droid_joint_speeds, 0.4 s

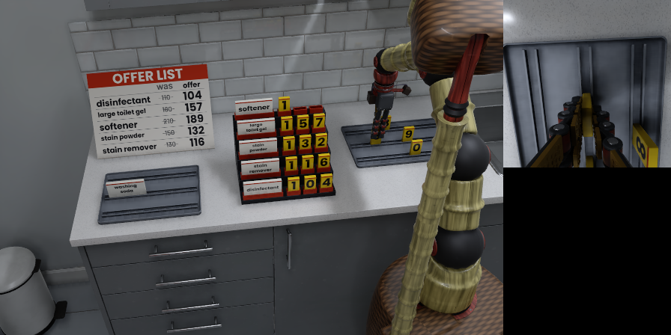R joints 21 18 25 78 0 59 -90, 626 -226 61, 1 0 -100, 94 -35 1, 11. Torso joints 150. Base. Camera -540 814 1142, 70 -33 -63, -45 -89 -3

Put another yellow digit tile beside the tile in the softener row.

[-0.08, -0.09, -0.13, -0.06, 0.00, 0.28, 0.08, 1.00, 0.000, 0.000, 0.000, 0.000]
